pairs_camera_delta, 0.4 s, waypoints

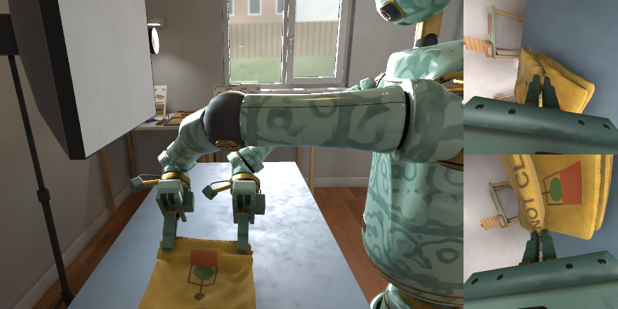R 21 182 586, -6 79 -61, 4 61 79, 8. L -126 180 590, 2 80 -60, 2 60 80, 8. Base. Camera 461, -2 -95 -30

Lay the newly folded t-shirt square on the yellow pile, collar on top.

R: position x=+1 y=+12 z=+19 grip=-1 | L: position x=+1 y=+12 z=+20 rotation rx=+0.0 ry=+0.1 rz=+0.1 grip=-1 | base forward=+0 left=+0 turn_left=+0.0
